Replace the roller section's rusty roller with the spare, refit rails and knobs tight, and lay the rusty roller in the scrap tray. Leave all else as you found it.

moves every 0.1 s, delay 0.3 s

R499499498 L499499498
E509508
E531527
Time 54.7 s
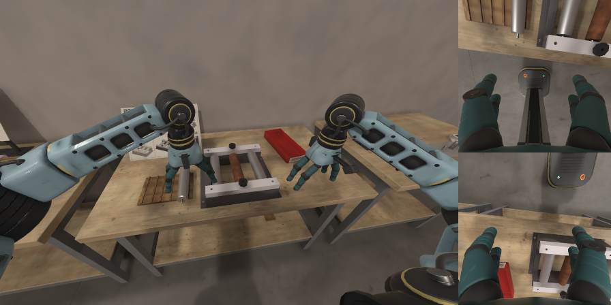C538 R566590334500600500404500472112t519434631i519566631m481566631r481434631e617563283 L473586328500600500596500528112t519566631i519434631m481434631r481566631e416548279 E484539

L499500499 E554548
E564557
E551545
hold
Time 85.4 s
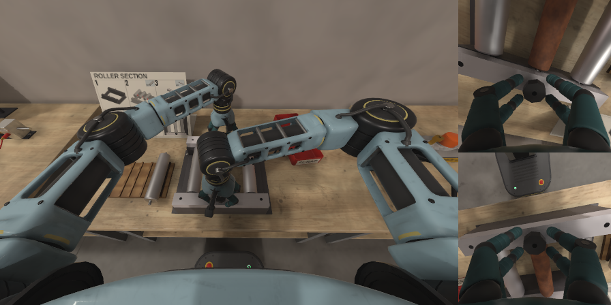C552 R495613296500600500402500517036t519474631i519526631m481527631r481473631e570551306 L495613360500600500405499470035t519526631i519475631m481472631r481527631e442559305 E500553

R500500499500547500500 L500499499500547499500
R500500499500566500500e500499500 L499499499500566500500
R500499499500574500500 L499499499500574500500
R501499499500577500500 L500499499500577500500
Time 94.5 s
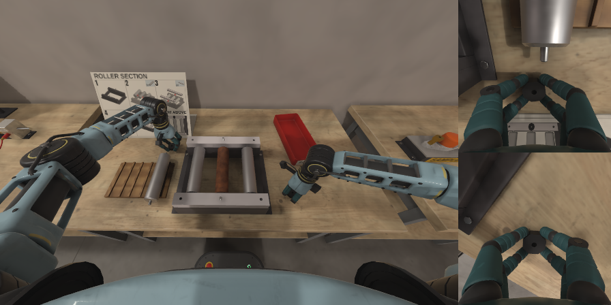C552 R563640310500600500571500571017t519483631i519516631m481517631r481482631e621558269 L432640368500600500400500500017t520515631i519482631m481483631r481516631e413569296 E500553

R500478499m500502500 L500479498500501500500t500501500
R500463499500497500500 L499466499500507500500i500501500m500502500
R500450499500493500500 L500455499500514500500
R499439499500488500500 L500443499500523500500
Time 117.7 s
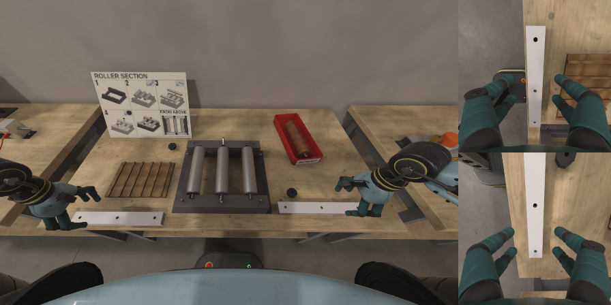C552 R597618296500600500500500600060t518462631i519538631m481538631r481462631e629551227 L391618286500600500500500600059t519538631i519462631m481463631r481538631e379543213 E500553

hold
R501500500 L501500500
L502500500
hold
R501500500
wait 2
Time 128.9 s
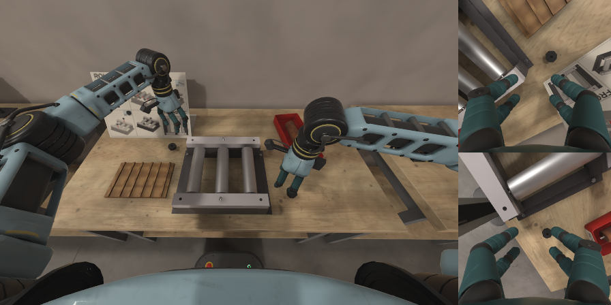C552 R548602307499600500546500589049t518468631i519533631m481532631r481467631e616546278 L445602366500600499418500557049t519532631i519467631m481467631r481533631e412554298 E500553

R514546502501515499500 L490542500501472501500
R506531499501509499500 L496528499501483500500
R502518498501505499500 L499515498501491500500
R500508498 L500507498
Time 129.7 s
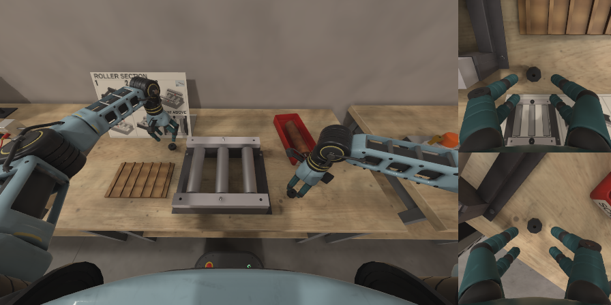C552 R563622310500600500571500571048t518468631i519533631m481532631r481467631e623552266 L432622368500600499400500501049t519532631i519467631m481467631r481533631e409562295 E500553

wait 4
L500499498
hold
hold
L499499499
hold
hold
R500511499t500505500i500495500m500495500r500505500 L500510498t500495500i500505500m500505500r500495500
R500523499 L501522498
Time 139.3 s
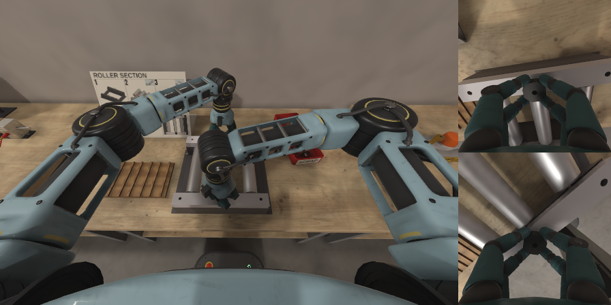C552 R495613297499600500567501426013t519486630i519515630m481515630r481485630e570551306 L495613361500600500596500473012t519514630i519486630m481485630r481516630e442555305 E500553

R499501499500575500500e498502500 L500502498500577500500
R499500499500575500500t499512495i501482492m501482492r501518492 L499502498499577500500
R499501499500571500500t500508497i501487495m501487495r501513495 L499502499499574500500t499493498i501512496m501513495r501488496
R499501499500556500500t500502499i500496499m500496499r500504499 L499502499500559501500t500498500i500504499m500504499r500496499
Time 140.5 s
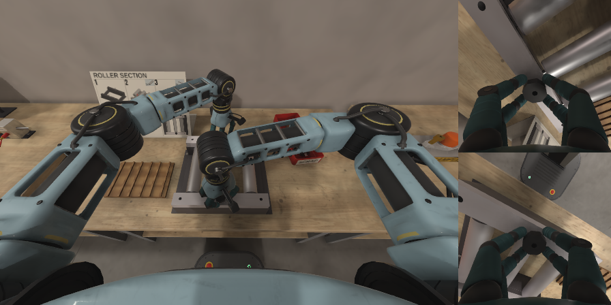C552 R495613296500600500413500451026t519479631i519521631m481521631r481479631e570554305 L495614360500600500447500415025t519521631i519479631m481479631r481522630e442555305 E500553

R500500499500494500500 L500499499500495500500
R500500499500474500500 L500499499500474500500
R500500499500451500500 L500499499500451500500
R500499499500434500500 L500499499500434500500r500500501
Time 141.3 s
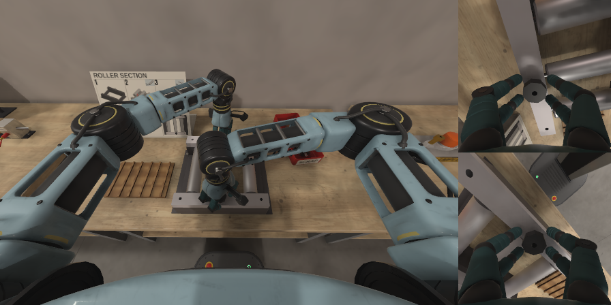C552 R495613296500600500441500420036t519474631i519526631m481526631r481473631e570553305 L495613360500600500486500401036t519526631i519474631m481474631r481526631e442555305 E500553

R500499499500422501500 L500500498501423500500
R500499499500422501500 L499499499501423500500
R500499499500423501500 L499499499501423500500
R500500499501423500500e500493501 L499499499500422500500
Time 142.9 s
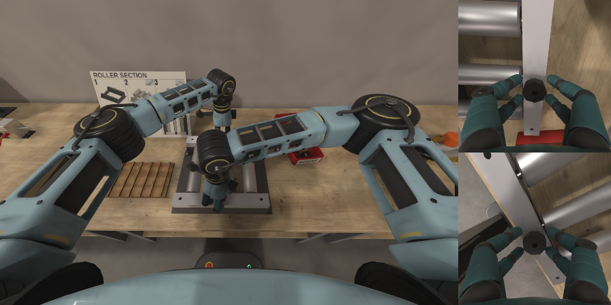C552 R495613296501600500534500594036t519474631i519526631m481526631r481473631e570549306 L495613360500600500486500599036t519526631i519474631m481474631r481526631e442557305 E500553

R500499499500423500500 L500499499500423500500
R500499499500422500500 L500499498500423500500
R500499499500427500500t500507500i500494500m500493500r500506500 L500499498500427500500t500494501i500506501m500506501r500492500
R500500499500444500500t500512500i500489500m500489500r500511500 L500499498500444500500t500489501i500511501m500511501r500487500
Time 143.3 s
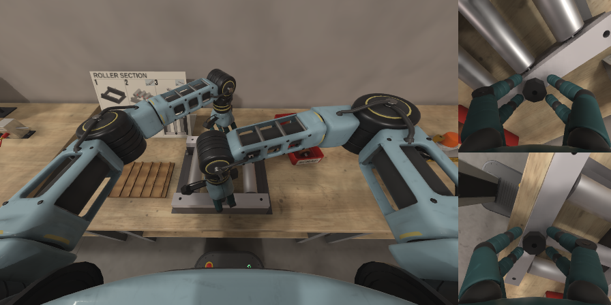C552 R495613296501600500451500587036t519474631i519526631m481526631r481473631e569549306 L495613360500600500416500553036t519526631i519474631m481474631r481526631e442558305 E500553

R500500499500464500500t500512500i500489500m500489500r500511500 L500500499500464500500t500488500i500511500m500511500r500488499
R500500499500479500500t500501500i500498500m500498500r500503500 L499500499500480500500t500494500i500506500m500506500r500494500
R500500499500494500500t500502498i500496498m500496498r500504498 L500500499500494500500t500498499i500502499m500502499r500497499
R500500499500520500500t499507496i500490495m500489495r500511495 L500500499500520500500t500494497i500509496m500510496r500490496
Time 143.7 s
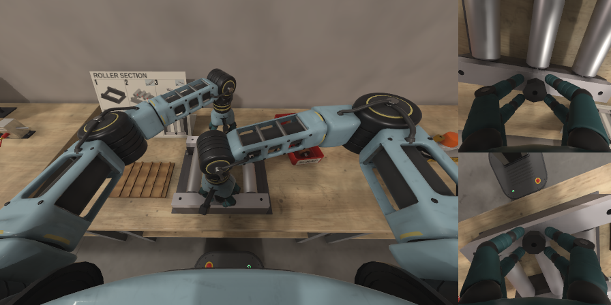C552 R495613296500600500403500526025t519480631i519521631m481521631r481478631e570549306 L495613360500600500403500477026t519521631i519478631m481478631r481520632e442559305 E500553

R500500499500546500500t499507497i500490496m500490496 L500500499500546500500t500489495i500517493m500517493r500483493
R500499499500565500500i500492497r500509497 L500499498500565500500t500486494i500521491m500520491r500479490
R500499499500574500500t500507498i500491497m500489496r500510497 L500499498500573500500i500519492m500519492r500480491
R500499499500576500500t500508497i500489496m500487495r500512495e500499500 L500499498500576500500
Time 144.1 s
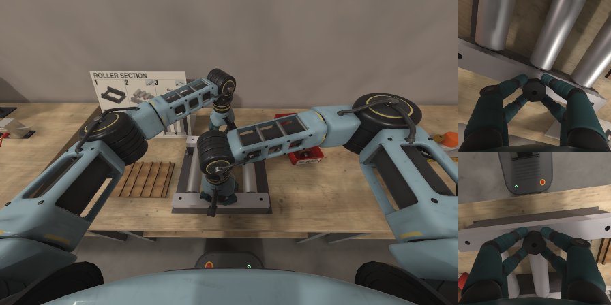C552 R495613296500600500401500515016t519483630i519516630m481516630r481483630e570549306 L495613360500600500406500466017t519516631i519482631m481483631r481516631e442559305 E500553

R500499499500577500500t500509496i500487495m500486494r500514494 L500499498500577500500t499489496
R500499499500577500500i500488495 L500499498500578500500
R500498499500578500500m500486494 L500499498500578500500
R500498499500578500500t499508497 L500499498500577500500
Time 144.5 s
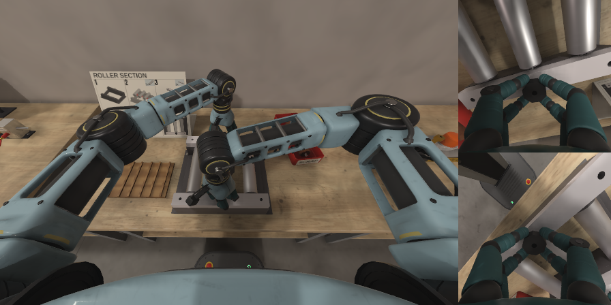C553 R495613296500600500438500578015t519484630i519515629m481516630r481484630e570549305 L495613360500600500408500539013t520514630i519484630m481485630r481515631e442558305 E500553

R499498499500578500500 L500499498500577500500
R499499499500577500500 L500499498500577500500
R499499498500577500500 L500499499500578500500
R499499498500577500500 L500499499500578500500
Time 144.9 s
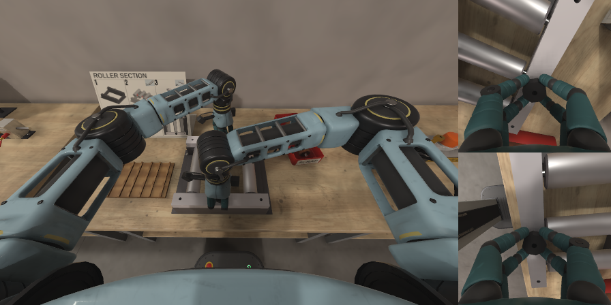C553 R495614296500600499529500596014t519484629i519514629m481515630r481484630e570550305 L495614360500600500480500598014t519514630i519484630m481485630r481515631e442557305 E500553

R499498499500578500500 L500499499500578499500
R499498499500578500500e501499500 L500499498500577499500
R499499499501578500500 L499499498500577499500
R499499499501577500500 L499499499500577500500
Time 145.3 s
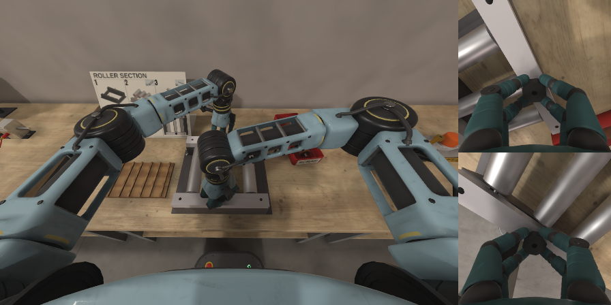C552 R495614296500600499586500550014t519485629i519515629m481516630r481484629e570551305 L495614360500600500553500585013t519514630i519484630m481485630r481514630e442557305 E500553

R499499499500577500500 L500499499500578500500
R499498499500577500500 L500499499500578500500
R499499499500577500500 L500499499500578499500
R499499499500577500500 L500499499500577499500
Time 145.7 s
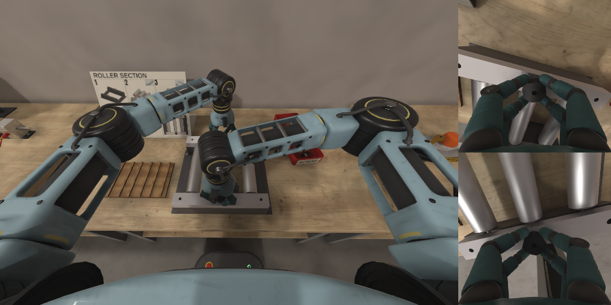C552 R495614296500600500594500467014t519485629i519515629m481516630r481485629e570551305 L495614360500600500599500516013t519514630i519484630m481485630r481514630e442556305 E500553

R499498499500578500500 L500499499500577499500
R499498499500578500500 L500499499500577500500
R499499499500578500500 L500499499500578500500
R499499499500577500500 L500499499500578500500
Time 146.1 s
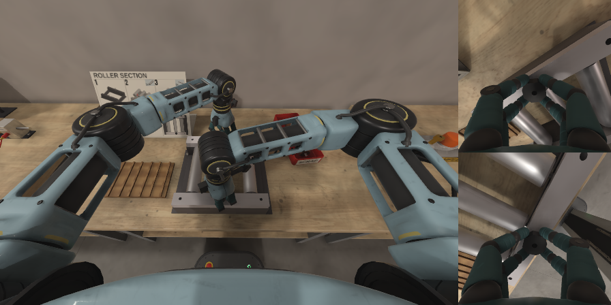C552 R495614296500600500537500407014t519484629i519515629m481516630r481485629e570552306 L495614360500600500576500435013t519514630i519484630m481485630r481514630e442555305 E500553

R499498499500573500500t500505498i500491497m500489496r500509497e499502500 L500499499500574500500m500517492r500482492
R499498499500558500500t500502499i500497499m500497499r500503499 L500499499500558500500t499495498i500511496m500510496r500490496
R499498499500540500500t500499500i500501500m500501500r500499500 L500499499500540500500t499505500i500498499m500498499r500503499
R499499499500522500500t500497500i500503500m500504500r500497500 L500499499500522500500t499511501i500490501m500490501r500511501
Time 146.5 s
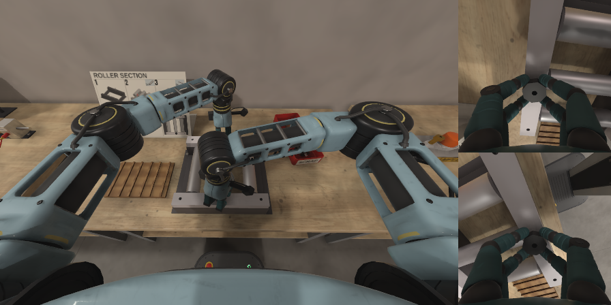C552 R495614296500600500453500412014t519484629i519515629m481516630r481485629e570553306 L495614360500600500501500400013t519514630i519484630m481485630r481514631e442555305 E500553

Rt500495500i500506500m500506500r500495500 L500499498t499511501i500489501m500489501r500511501
R500499499t500493501i500509501m500508501r500493501 Lt500510501i500490501m500489501r500510501
Rt500493501i500510501r500492501 Lt500503500i500496500m500495500r500505500
Rt500496501i500506501r500495501 Lm500499500r500501500
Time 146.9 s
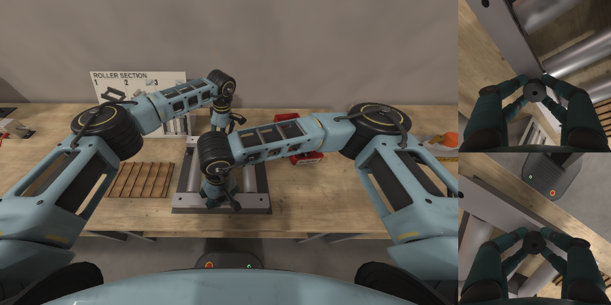C552 R495614296500600500415500448018t519482630i519516630m481518630r481482630e570554305 L495614361500600500450500414021t519519630i519482630m481482630r481518631e442555305 E500553

Ri500502501 L500499499
R500500499500485500500 L500499499500485500500t500499500
R500500499500462500500 L500499499500462500500
R500500499500441500500 L500499499500441500500
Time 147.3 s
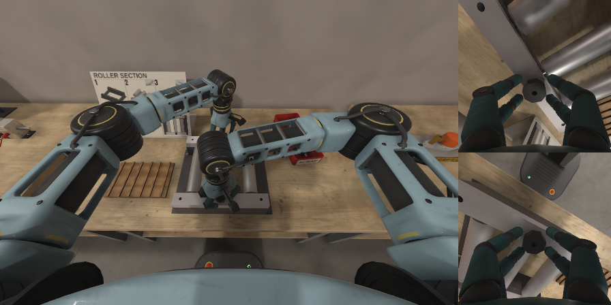C552 R495613296500600500413500450035t519474631i519526631m481525631r481475631e570554305 L495614360500600500447500415037t519527631i519473631m481473631r481527631e442555305 E500553

R500499499500429500500 L500499498500429500500
R500499499501425500500 L500499498500425500500
R500499499501423500500 L500499498500423500500
R500500499500423500500 L499499499500423500500
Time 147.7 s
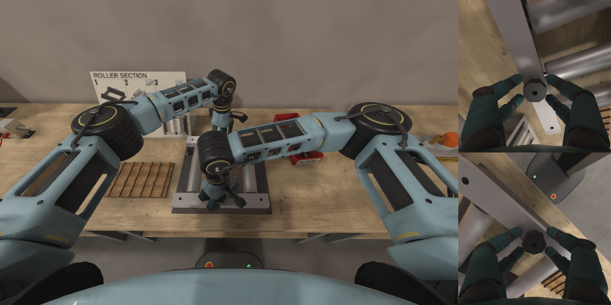C552 R495613296500600500433500426035t519474631i519526631m481525631r481474631e570553305 L495614360500600500476500403036t519526631i519474631m481474631r481526631e442555305 E500553

R500500499500423500500 L499499499500423500500
R500500499500423500500 L499500499500423500500
R500499499500423500500 L500500498500422501500
R500499499500422500500 L500500498500422501500
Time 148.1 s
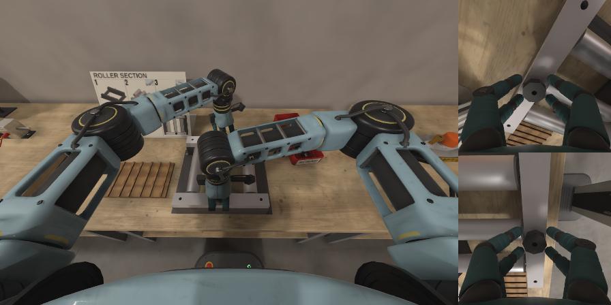C552 R495613296500600500511500401035t519474631i519526631m481525631r481474631e570552306 L495613360500600499557499418036t519526631i519474631m481474631r481526631e442555305 E500553

R500499499500422500500 L500499498501423501500
R500500499500422501500 L500499499501423501500e502506499
R500500499500423501500 L500499499501423500500
R500500499500423501500 L500500499500422500500
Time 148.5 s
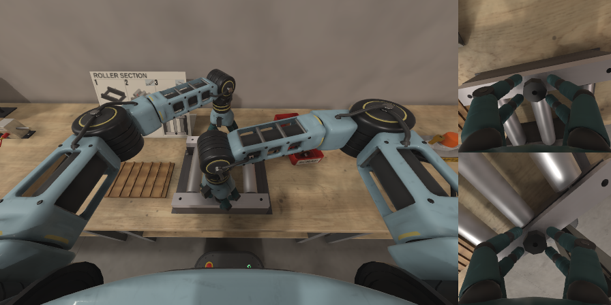C552 R495613296500600500582500443035t519474631i519526631m481525631r481474631e570552306 L495614360500600499599500489036t519526631i519474631m481474631r481526631e442555305 E500553

R500499499501423500500 L500500499500422500500
R500499499501423500500 L500499498500423500500
R500499499500423500500 L500499498500423500500
R500500499500423500500 L500499498500423500500
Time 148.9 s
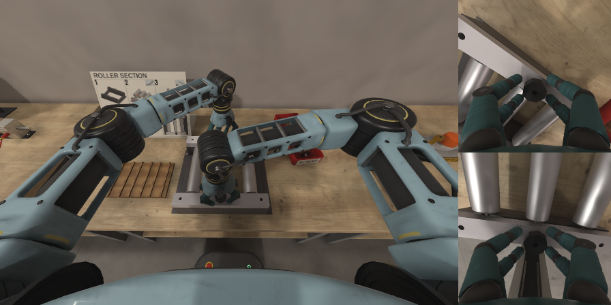C552 R495614296500600499597500525035t519474631i519526631m481525631r481474631e570551306 L495613360500600500573500568036t519526631i519473631m481474631r481526631e442557305 E500553

R500500499500423500500e500495500 L500500499500423500500e503501500
R500500499500422500500 L500500499500423500500
R501499499500422500500 L500499499500422500500
R500499499500423500500 L500499499500422500500
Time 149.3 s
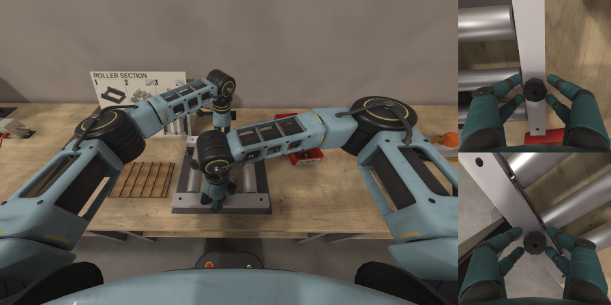C552 R495613296500600500544500590035t519474631i519526631m481525631r481474631e570550306 L495613360500600500496500600036t519526631i519473631m481474631r481526631e442558305 E500553

R500499499500423500500 L500499498500422500500
R500500499500423500500 L500499499500423500500
R500500499500423500500i500498500m500499500r500501500 L500499499500423500500t500499500i500501500m500501500r500498500
R500500499500435500500t500511500i500488500m500488500r500512500 L499499499500435500500t500488500i500512500m500512500r500487500
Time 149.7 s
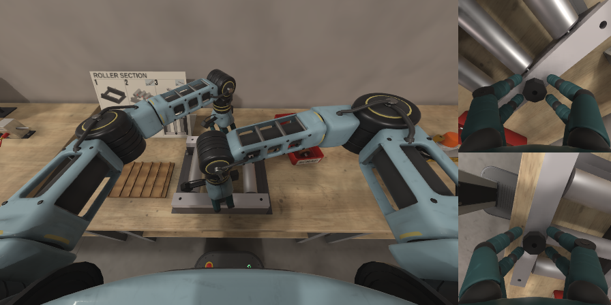C552 R495613296500600500461500592035t519474631i519526631m481525631r481474631e569549306 L495613360500600500422500562036t519526631i519473631m481474631r481526631e442558305 E500553

R500500499500454500500i500488500 L500500498500454500500t500488500
R500500499500472500500t500511500i500492500m500489500r500511500 L500500498500473500500t500489500i500512500m500512500r500489500
R500499499500485500500t499500500i500494500m500495500r500500499 L500499498500485500500t500497499i500505498m500505498r500495498
R500500499500506500500t499503499i500493497m500495498r500507497 L500500499500506500500t500494497i500509496m500510496r500489495
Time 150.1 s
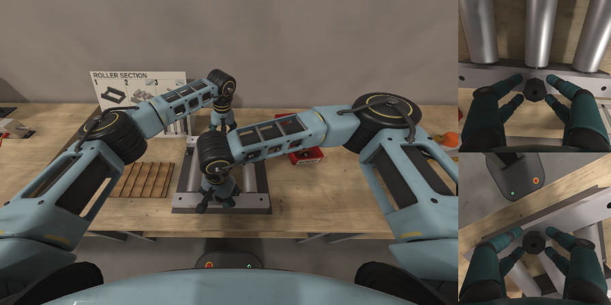C552 R495613296500600500406500533030t519477631i519523631m481523631r481477631e570549306 L495613361500600500401500484031t519523631i519476631m481476631r481523632e442559305 E500553

R500500499500534500500t500508497i500486494m500488495r500515494 L500500499500534500500t500492495i500512494m500513493r500486493
R500500499500557500500t500513494i500481491m500482491r500522491 L500499498500557500500t500493497i500511496m500511495r500488495
R500499499500570500500 L500499498500571500500t500493497i500511495m500511495r500488495
R500499499500575500500 L500498498500575500500t500492497i500513495m500513495r500486494
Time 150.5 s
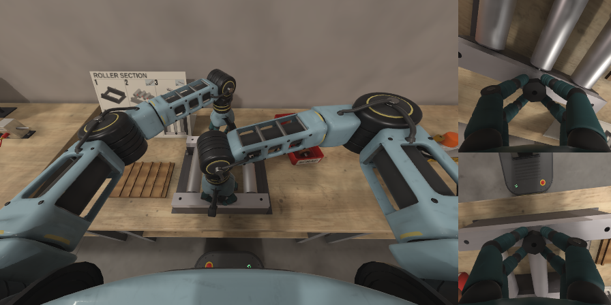C552 R495613296500600500401500511017t519482631i519516632m481516632r481481631e570549306 L495613360500600500407500462016t519516631i519484631m481484631r481516631e442559305 E500553

R500499499500577500500r500519492 L500498498500577500500t500491497i500515494m500515494r500484493
R500499498500578500500e501500500 L500498498500577500500t499490496i500516493r500483492
R500499498500578500500t500510496 L500498498500577500500
R500499498500578500500 L500498498500577500500
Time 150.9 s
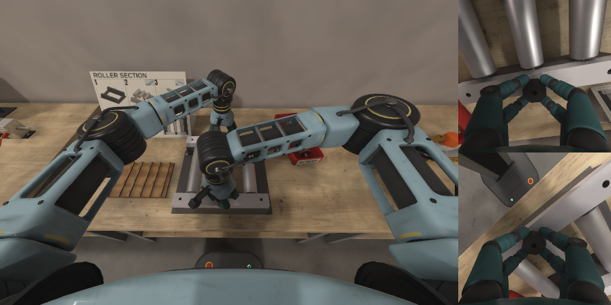C553 R495614296500600500430500571013t519485630i519514631m481514630r481484631e570549305 L495614360500600500404500529014t519515630i519484630m481485630r481515631e442558304 E500553

R499499498500577500500 L500498498500578500500
R499499498500577500500 L500498498500578500500
R499499498500577500500 L500498498500578500500
R499499498500578500500 L500498498500577499500
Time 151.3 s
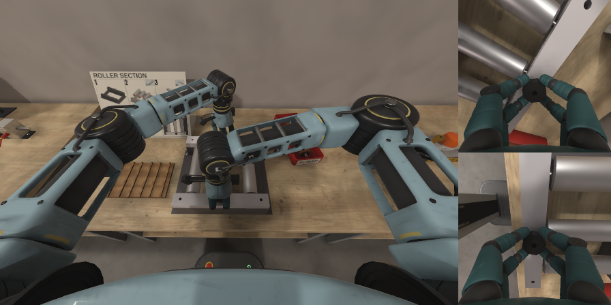C553 R495614296500600500508500600013t519485630i519514631m481514630r481484631e570550305 L495614360500600500459500591014t519515630i519485630m481485630r481515630e442557304 E500553

R499499498500578500500 L500498498500577499500
R499499499501577500500e500500500 L500498498500577499500
R499499499501577500500 L500498498501578500500
R499499499501577500500 L500498498501578500500
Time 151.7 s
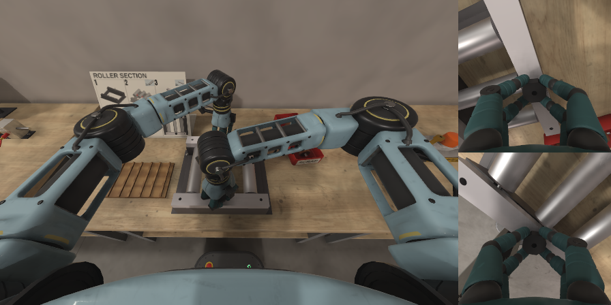C553 R495614296500600499581500559013t519485630i519514631m481514630r481484631e570551305 L495614360500600500543500590014t519515630i519484630m481485630r481515630e442557305 E500553

R499499499500578500500 L500498499500578500500
R499499499500578500500 L500498499500577500500
R499499499500578500500 L499498499500577499500m500516493r500484493
R499499499500577500500 L499498499500577499500
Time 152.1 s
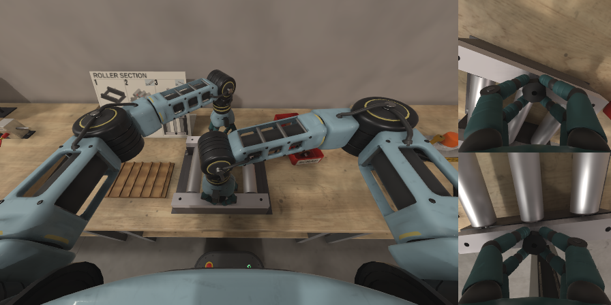C553 R495614296500600500597500478013t519486630i519515631m481514630r481484631e570551305 L495614360500600500596500526014t519515630i519484630m481485630r481515630e442556305 E500553

R499499499500577500500 L500498499500578500500
R499499499500577500500 L500498499500578500500
R499499499500577500500e498500500 L500498499500578500500
R499499500500578500500 L500498499500577500500
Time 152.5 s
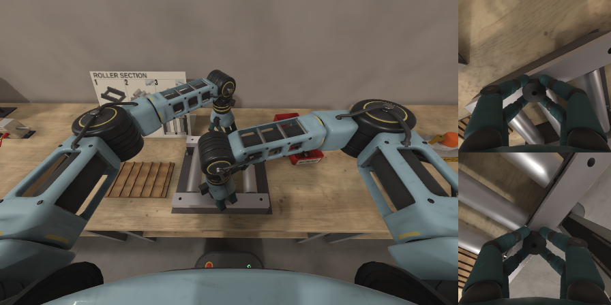C552 R495614296500600500546500411013t519486630i519515631m481514630r481484631e570552305 L495614360500600500583500444014t519515630i519485630m481485630r481515630e442555305 E500553

R499499500500577500500t499509497r500518492 L500498499500577500500t500492497i500515494m500515494r500485494
R499499500500567500500t499504499i500491497m500492497r500509497 L500498499500566500500t500496498i500507497m500507497r500492497
R499499499500550500500t500499500i500501500m500501500r500499500 L500498499500550500500t500501500i500499500m500499500r500501500
R500499499500530500500t500498500i500503500m500502500r500498500 L500498499500531500500t500502500i500498500m500497500r500502500
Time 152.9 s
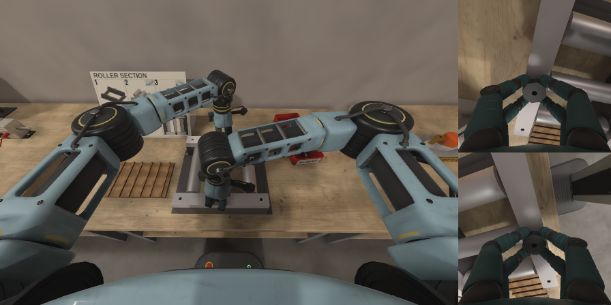C552 R495614296500600500464500407013t520485630i519515631m481514630r481484631e570553305 L495614360500600500512500401014t519515630i519485630m481485630r481515630e442555305 E500553

R500499499500515500500t500496500i500504500m500504500r500496500 Lt500504500i500496500m500496500r500504500
Rt500491500i500510500m500509500r500491500 Lt500508500i500492500m500491500r500508500
Rt499490500i500511500m500510500r500490500 Lt499510501i500492501m500491501r500509500
Rt499494501i500507500m500507500r500494500 Lt499506501m500494501r500506500
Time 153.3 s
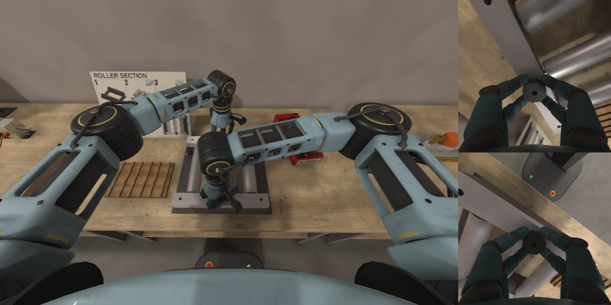C552 R495614296500600500416500446017t519483630i519516631m481516631r481482631e570554305 L495614360500600500452500412018t519517630i519483630m481483630r481517631e442555305 E500553

Rt499499501r500498500 L500500498
R500500499500495500500 L500500498500494500500i500499500m500499500
R500499499500474500500 L500500498500474500500
R500499499500451500500i500499500 L499499499500451500500
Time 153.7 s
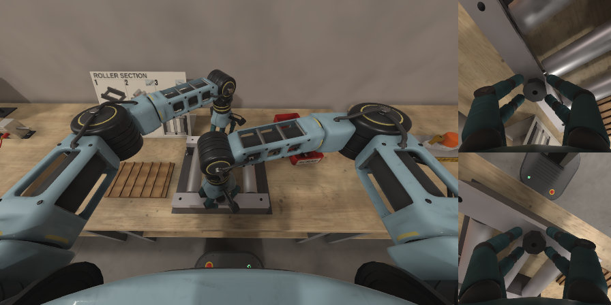C552 R495614296500600500413500450036t519474630i519526631m481525631r481474631e570554305 L495614361500600500447500415034t518526631i519475631m481475631r481526631e442555305 E500553

R500499499501434500500 L500499499500434500500
R500500499501426500500 L500499499500426500500
R500500499501424500500 L500499498500424500500
R500500499500423500500t500499500 L500499498500423500500
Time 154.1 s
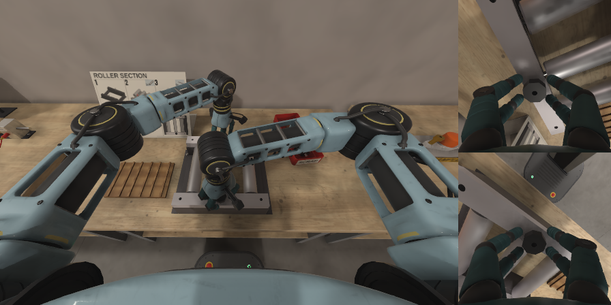C552 R495614296500600500426500432036t518474631i519527631m481526631r481473631e570553305 L495614360500600500467500406036t518526631i519474631m481474631r481526631e442555305 E500553

R500499499500423500500 L500499498500423500500
R500499499500422500500 L500500499500423500500
R500499499500422500500 L499500499501423500500
R500500499500422500500 L499500499501423500500
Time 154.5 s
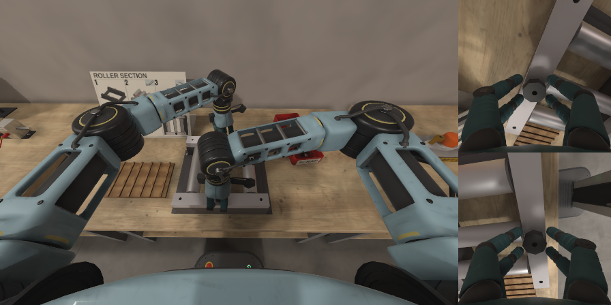C552 R495614296500600500500500400035t518474631i519526631m481526631r481473631e570552305 L495614360500600500547500412036t518526631i519474631m481474631r481526631e442555305 E500553

R500500499500423500500 L499499498500422501500e501505499
R500500499500423500500 L500499498500422500500
R500499499500423501500 L500499498500422500500
R500499499500423501500 L500499499500423500500
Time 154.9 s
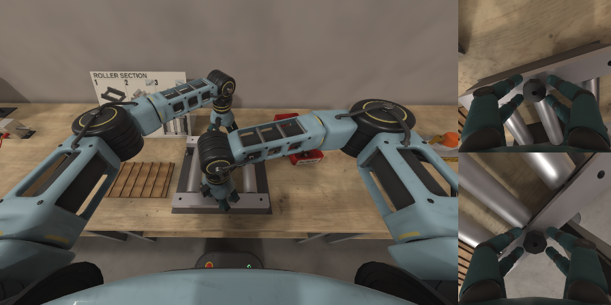C552 R495614296500600500576500435036t518474631i519526631m481526631r481473631e570552306 L495614360500600500598500478036t518526631i519474631m481474631r481526631e442555305 E500553

R500499499500423501500 L500499499500423500500
R500500499501423500500 L500499499500423500500
R500500499501422500500 L500500498500423501500
R500500499500422500500e500495501 L500500498500423501500
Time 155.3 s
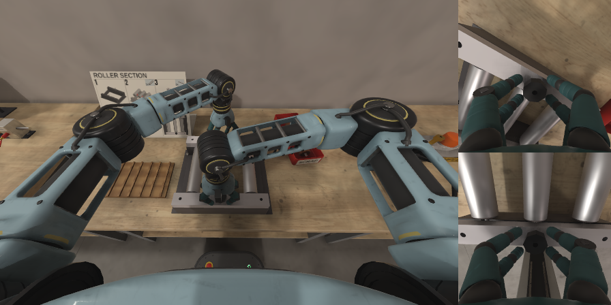C552 R495613296500600499599500515036t518474631i519526631m481526631r481473631e570551306 L495614360500600500580500560036t518526631i519474631m481474631r481526631e441557305 E500553

R500499499500423500500 L500500498500423500500
R500499499500423500500 L500499499500422500500
R500500499500423500500 L500499499500422500500
R500500499500423500500 L500499499500422500500
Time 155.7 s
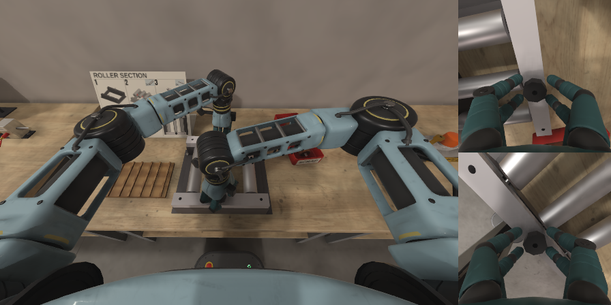C552 R495614296500600500553500585036t518474631i519526631m481526631r481473631e570550306 L495614360500600500507500600036t518526631i519474631m481474631r481526631e442557305 E500553

R500500499500423500500 L500499499500423500500
R500499499500423500500 L500499499500423500500
R500499499500422500500 L500499499500423500500
R500499499500427500500t500508500i500493500m500494500r500507500 L500500498500427500500t500493500i500507500m500507500r500493500
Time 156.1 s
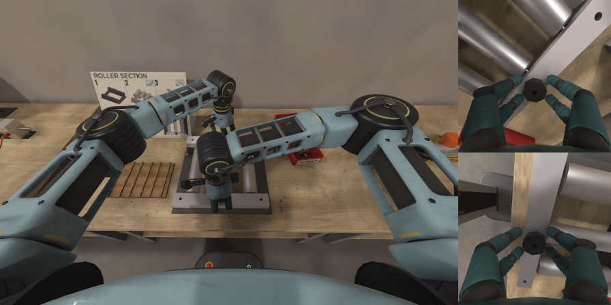C552 R495614296501600500471500596036t518474631i519526631m481526631r481473631e569549306 L495614360500600500429500570036t518526631i519474631m481474631r481526631e442558305 E500553

R500500499500444500500t500512500i500488500m500489500r500512500 L500500498500444500500t500488500i500512500m500512500r500488500
R500500499500464500500t500513500i500488500m500489500r500512500 L500500498500464500500t500488500i500512500m500512500r500488500
R501500499500479500500t500503500i500494500m500490500r500505500 L500499499500480500500t500498499i500503499m500504499r500497499
R500500500500494500500t500498499m500499500r500499499 L500499499500494500500t500495498i500507497m500508497r500493497
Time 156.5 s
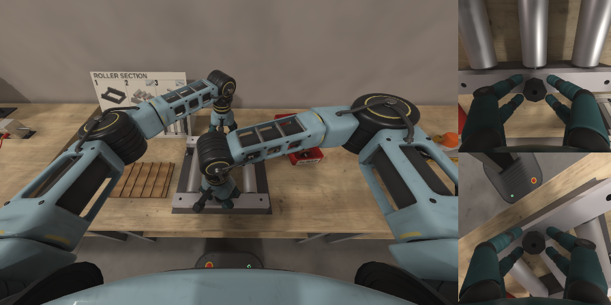C552 R495614296500600500409500541033t518475631i519524631m481525631r481475631e569549306 L495614360500600500400500493033t518525631i519475631m481475631r481525631e442559305 E500553

R500500500500520500500t500506498i500492497m500494498r500509497 L500500499500520500500t500491495i500514493m500516493r500485493
R500500500500546500500t500511496i500487494m500489495r500516494 L500499499500546500500t500492497i500511496m500512495r500488496
R500500499500565500500t500513496i500486494m500487495r500517494 L500499499500565500500
R500499499500574500500t500513495i500484493m500485493r500517493 L500498499500573500500i500511496m500511496r500489496
